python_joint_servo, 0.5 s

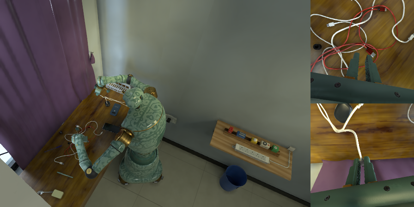R joints 80 30 -57 100 108 -130 93, 571 -141 441, 28 6 -96, -20 98 0, 10. L joints 44 66 -42 117 102 -82 3, 466 272 327, 21 -37 -90, -87 -50 1, 15. Torso joints 247. Base. Camera -275 935 2120, 16 -59 -80, -91 -40 12
right.servo_j([1.398, 0.517, -0.989, 1.753, 1.884, -2.263, 1.619])
right.gripper.move(0.010)
left.servo_j([0.775, 1.159, -0.736, 2.049, 1.772, -1.428, 0.060])
left.gripper.move(0.015)
torso.move(0.247)
base.move(0.000, 0.000, 0.000)

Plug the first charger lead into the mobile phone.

right.servo_j([1.525, 0.515, -0.889, 1.545, 2.024, -2.352, 1.332])
right.gripper.move(0.005)
